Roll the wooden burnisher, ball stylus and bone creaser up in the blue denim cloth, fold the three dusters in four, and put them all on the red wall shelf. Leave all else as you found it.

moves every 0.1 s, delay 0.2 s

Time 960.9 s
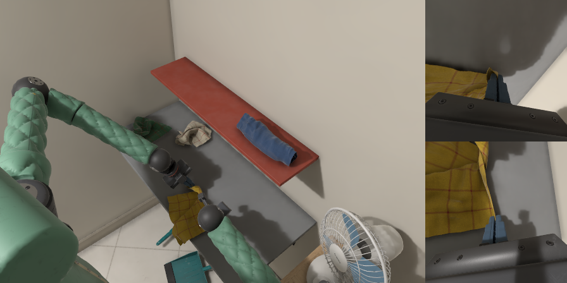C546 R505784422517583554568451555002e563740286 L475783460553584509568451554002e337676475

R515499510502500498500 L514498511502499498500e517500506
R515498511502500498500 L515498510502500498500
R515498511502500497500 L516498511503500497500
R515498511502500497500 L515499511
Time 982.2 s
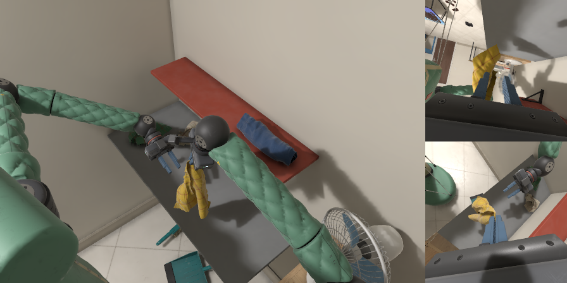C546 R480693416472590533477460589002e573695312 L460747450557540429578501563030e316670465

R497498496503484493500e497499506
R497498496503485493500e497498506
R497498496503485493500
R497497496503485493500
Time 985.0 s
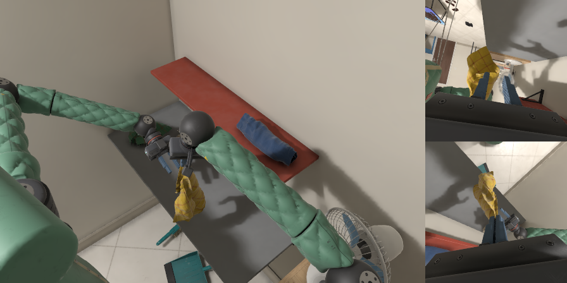C546 R475691412478594527403483483002e573684316 L460747450557540429578501563030e317670465

hold
hold
hold
hold
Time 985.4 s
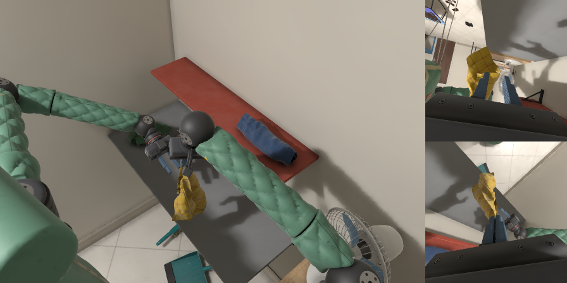C546 R475691412478594527403483483002e573684316 L460747450557540429578501563030e317670465

hold
hold
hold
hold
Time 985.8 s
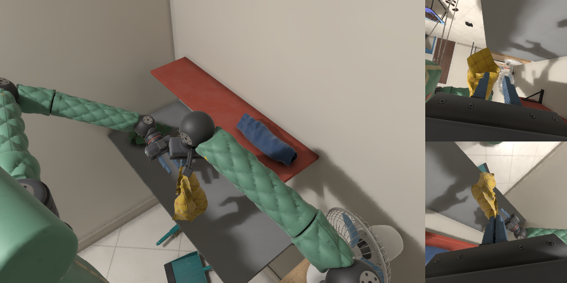C546 R475691412478594527403483483002e573684316 L460747450557540429578501563030e317670465

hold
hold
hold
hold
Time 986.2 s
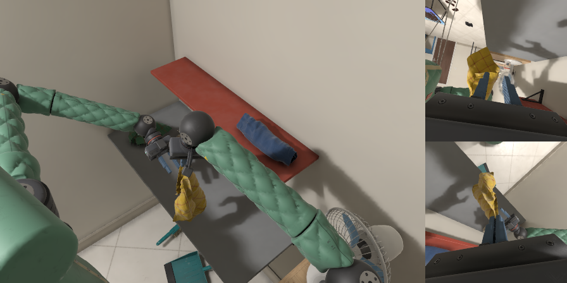C546 R475691412478594527403483483002e573684316 L460747450557540429578501563030e317670465

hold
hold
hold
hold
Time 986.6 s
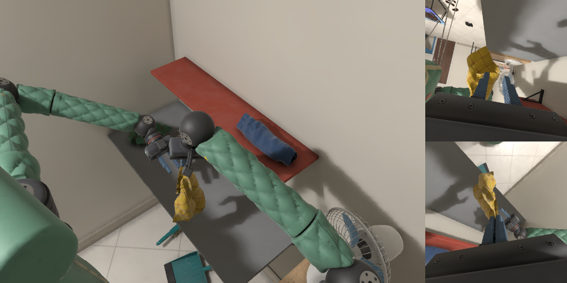C546 R475691412478594527403483483002e573684316 L460747450557540429578501563030e317670465

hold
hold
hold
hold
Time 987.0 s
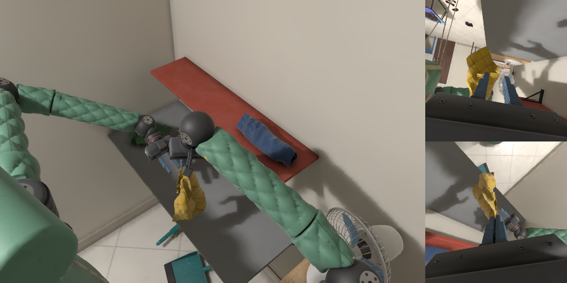C546 R475691412478594527403483483002e573684316 L460747450557540429578501563030e317670465

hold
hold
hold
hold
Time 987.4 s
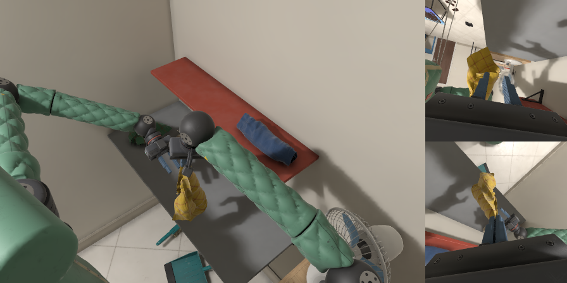C546 R475691412478594527403483483002e573684316 L460747450557540429578501563030e317670465

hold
R500498499 L500497498
R501498500500500500500 L500497498500499500500
R502498501500501500500 L499495497500497500500
R504499501499503501500 L499494496500495500500
R505499502499503501500 L499492496500494500500
R505498502499503501500 L500492496500494499500
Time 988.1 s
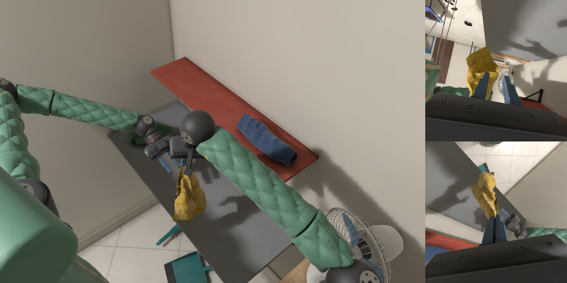C546 R475691412478594527403482483002e573684317 L460747450559540430577501564030e316670465

R505498503500504501500 L499491496500494499500
R506498503500504501500 L499491495500494499500
R506499503499503501500 L500491495500494499500
R506499503499503501500 L500492496500493499500
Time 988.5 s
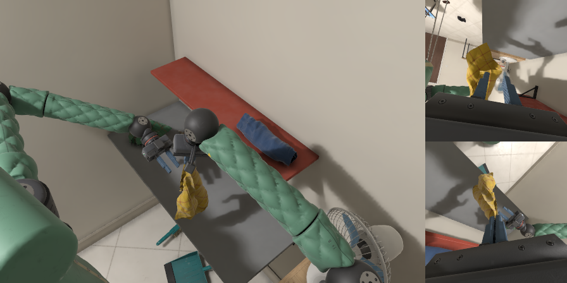C546 R478691414478594526403481489002e573684316 L459744449565540435571500571030e311669462

R506499503499504501500 L499492496499493500500e493502494
R505498503500504500500 L499492495499494500497e494504495
R505498503500504500500 L500492495500494499497
R505498503499503501500 L501493495500493499500
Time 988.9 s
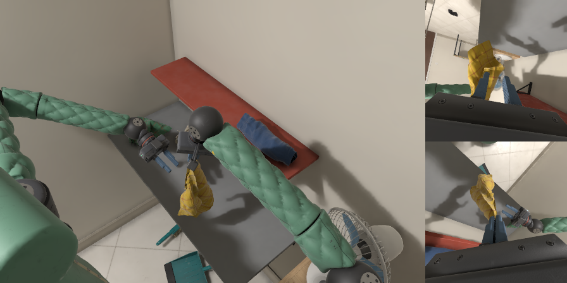C546 R480691416478594526402479494002e573684316 L459741448571539441564500577030e306669459

R506499503499503501500 L501495495500493499500
R506499503499504501500 L502495495500494499500
R506499503500504501500 L502495494499494499500
R506498503500504501500 L502496494499494499500
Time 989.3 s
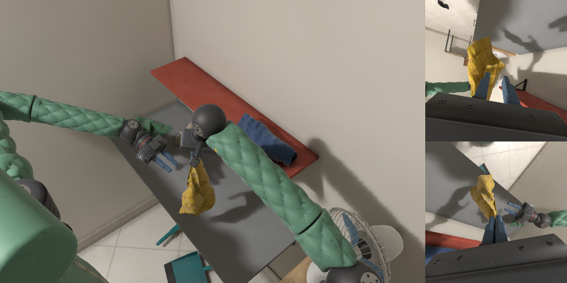C546 R483691418478594526402478499002e573684316 L460739446577538448556500583027e302669456

R506498503499504501500 L502496494500493500500
R506498503499504501500 L502495494500493500500
R505499503500503501500 L502495494500493499500
R505499503500503501500 L503495494500494499500
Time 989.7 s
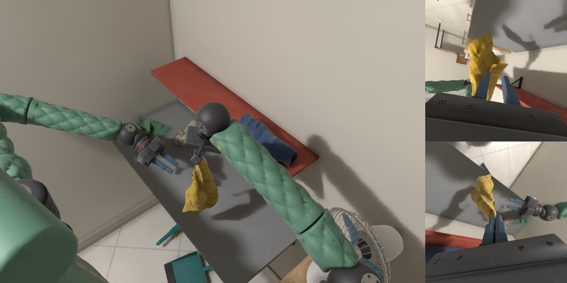C546 R485691420479594526403476505002e573684316 L461738445582536455548500588027e300669454

R505498502499504501500 L502496495500494499500
R505498502 L502496496500495499500
R503498501500502501500 L501497497500496499500
R501499500 L501497497
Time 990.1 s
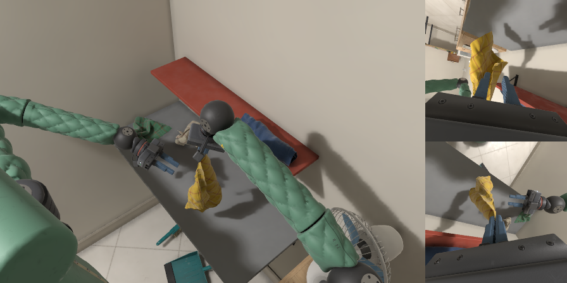C546 R488691422478594526404475510002e574684315 L462737443586535463540500592027e299669453

R501499499500501500500
hold
hold
hold
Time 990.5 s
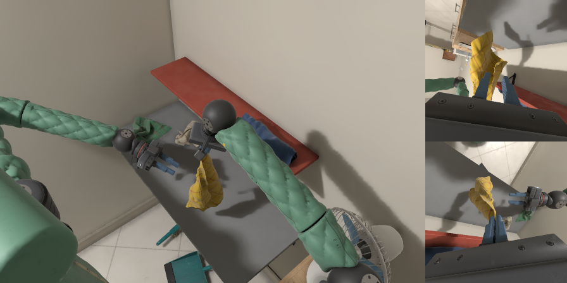C546 R489691423478594527404474512002e574684315 L462736442587535466537499593027e298669452

R499498498
hold
hold
hold
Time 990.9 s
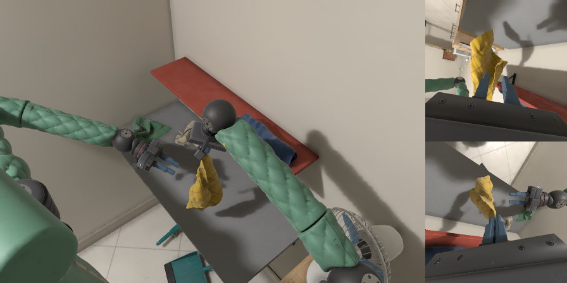C546 R489691423478594527404475512002e574684315 L462736442587535466537499593027e298669452

hold
hold
hold
hold
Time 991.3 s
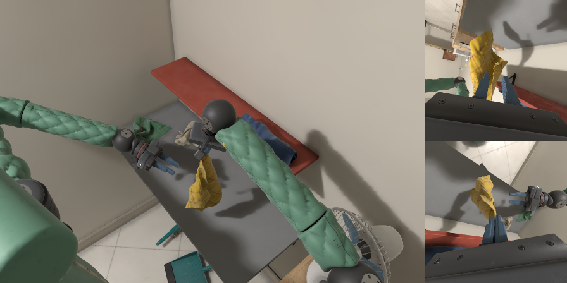C546 R489691423478594527404475512002e574684315 L462736442587535466537499593027e298669452

hold
hold
hold
hold
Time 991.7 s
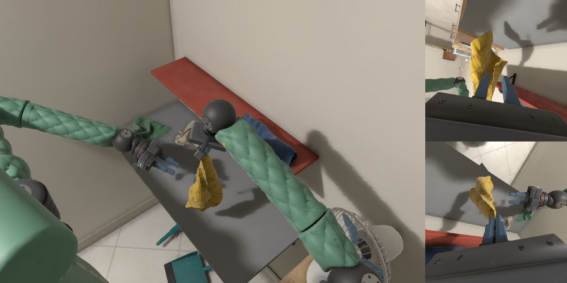C546 R489691423478594527404475512002e574684315 L462736442587535466537499593027e298669452

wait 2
L501498498
L502498497
L505499496
L508499496
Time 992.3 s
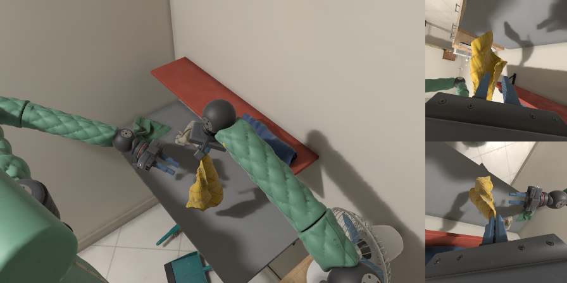C546 R489691423478594527404475512002e574684315 L463736442587535466537499593027e298669452

L511499495
L512500494
L512500494
L511499494
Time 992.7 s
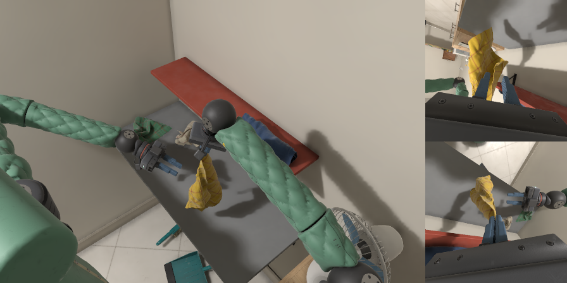C546 R489691423478594527404475512002e574684315 L466737441587535466537499593027e301669455

L511499494
L510499494
L506499497
L503498497
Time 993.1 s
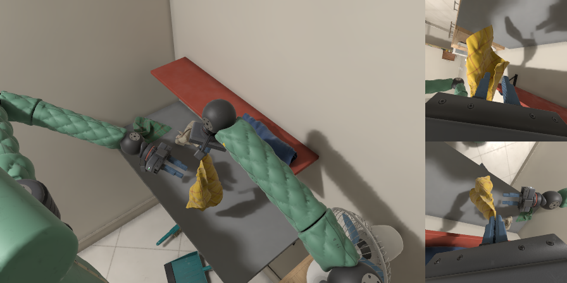C546 R489691423478594527404475512002e574684315 L471737439587534466537499593027e306670459

L501498498
hold
hold
hold
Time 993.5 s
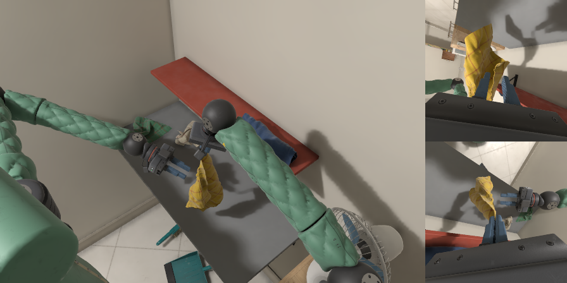C546 R489691423478594527404475512002e574684315 L473738439587534466537499593027e309670460

hold
hold
L499497498
hold
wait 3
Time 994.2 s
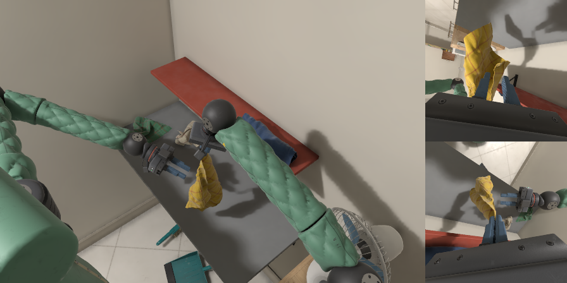C546 R489691423478594527404475512002e574684315 L473737439587535466537499593027e308670460

hold
L501498498500500501500
L502498498500500502500
L503499498501501503500
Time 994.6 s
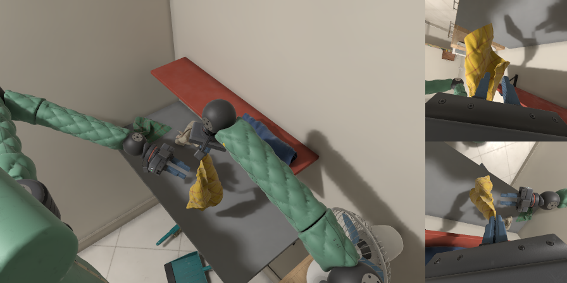C546 R489691423478594527404475512002e574684315 L473737439587535466537499593027e308670460

L505500497502501504500
L507501496502501505500
L508501496502501506500
L508501496502501506500
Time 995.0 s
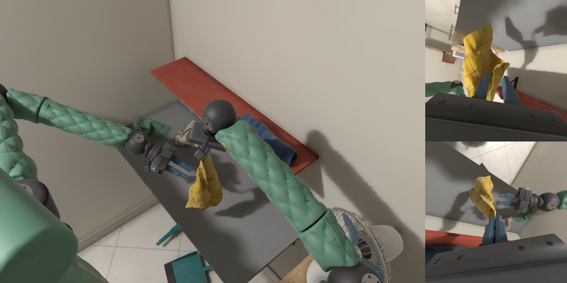C546 R489691423478594527404475512002e574684315 L475738438585539465538500593027e310670461

L508501496502501505500
L508501496502501504500
L508501496502500503500
L507501495
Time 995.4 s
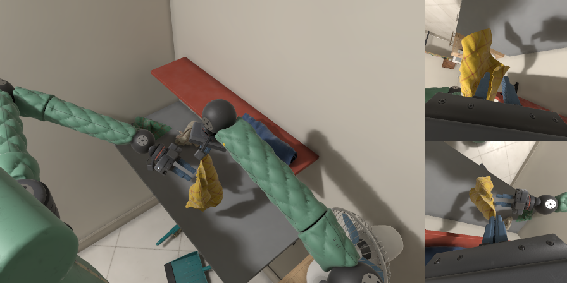C546 R489691423478594527404475512002e574684315 L478740438581546465539501592027e315670464

L507501495
L507501495
L507501495
L507501495
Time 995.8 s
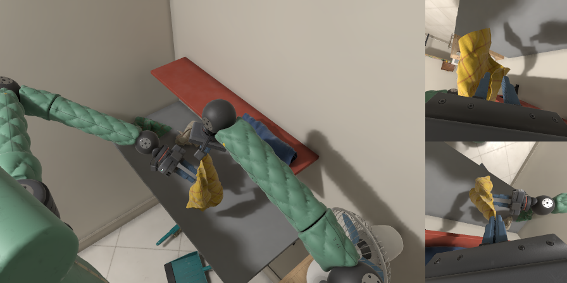C546 R489691423478594527404475512002e574684316 L481741437580548466539500592027e319670467

L507501495
L507501495
L506501495
L504500496
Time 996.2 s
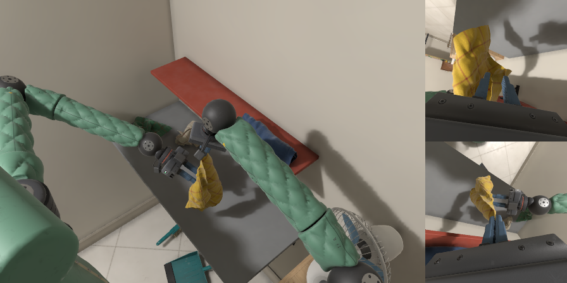C546 R489691423478594527404475512002e574684316 L484742436581548466539500592027e323670469

L502499497
L501498497
hold
hold
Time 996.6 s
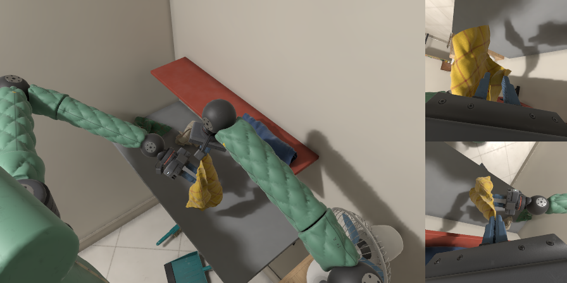C546 R489691423478594527404475512002e574684316 L486743435580548466539500592027e325671470

hold
hold
L501498497
hold
hold
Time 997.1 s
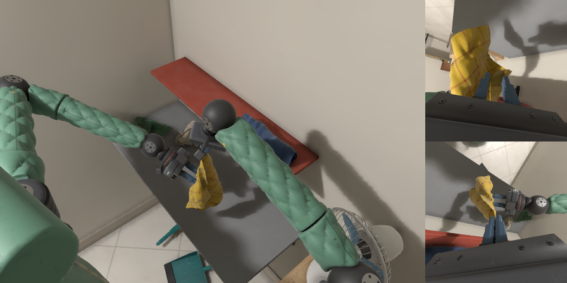C546 R489691423478594527404475512002e574684316 L486743435581548466539500592027e325671470

L500498497
hold
hold
hold
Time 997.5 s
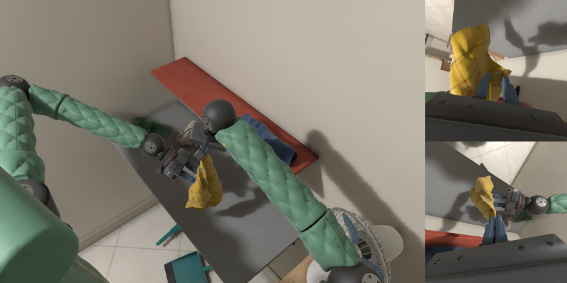C546 R489691423478594527404475512002e574684316 L486743435581548466539500592027e325671470

L501498496500500500489
L501499496500500500481
L502499495
L502499495
L501499496500500500495
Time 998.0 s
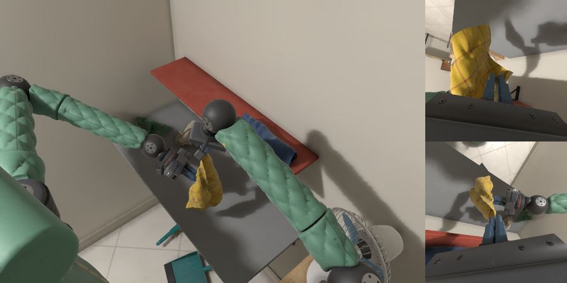C546 R489691423478594527404475512002e574684316 L486743434581548466539501592006e326671470

L501499497
hold
hold
hold
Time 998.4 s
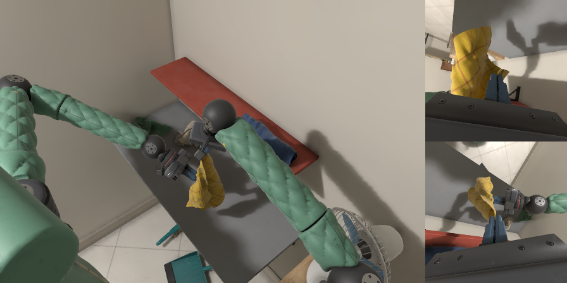C546 R489691423478594527404475512002e574684316 L487744434581548465539501592002e326671471

hold
hold
hold
hold
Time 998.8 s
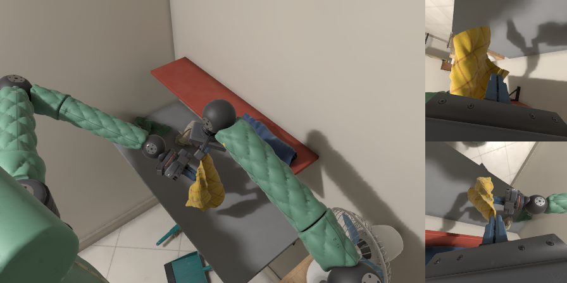C546 R489691423478594527404475512002e574684316 L487744434581548465539501592002e327671471

hold
hold
hold
hold
hold
